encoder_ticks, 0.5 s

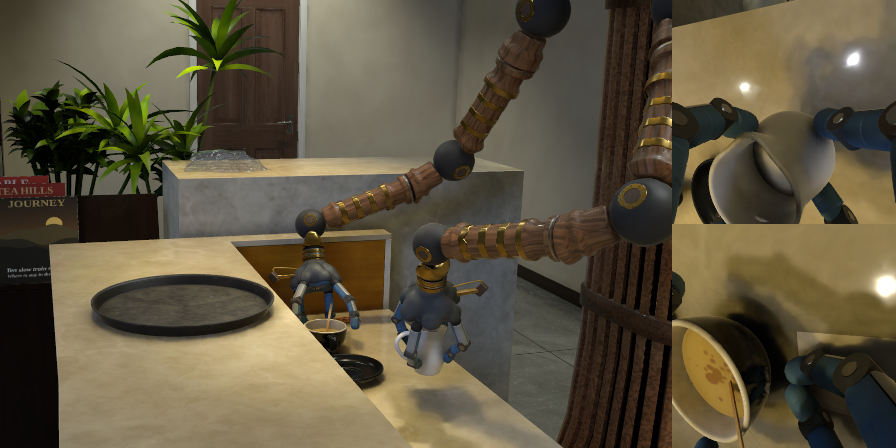R joints 73 31 -79 61 64 -74 122, 573 -388 29, 4 50 -87, -75 -55 -35, 103, tips 0 -108 178, 15 0 179, 0 15 179, -102 0 179. L joints 52 42 -115 96 61 -64 2, 450 -7 107, -18 -39 -90, -64 74 -19, 66, tips 0 45 178, 42 1 178, -1 -41 178, -46 -1 178. Torso joints 699. Camera 1177 1543 721, -31 -93 -20, -95 31 2
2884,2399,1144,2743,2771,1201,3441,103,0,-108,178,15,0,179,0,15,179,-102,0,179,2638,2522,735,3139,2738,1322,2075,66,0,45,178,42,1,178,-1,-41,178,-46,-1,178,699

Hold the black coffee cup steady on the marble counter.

2886,2399,1143,2746,2770,1199,3442,103,0,-108,178,15,0,179,0,15,179,-103,0,179,2490,2482,875,3109,2621,1327,2270,51,0,25,171,14,-1,166,0,-12,166,-17,0,166,698
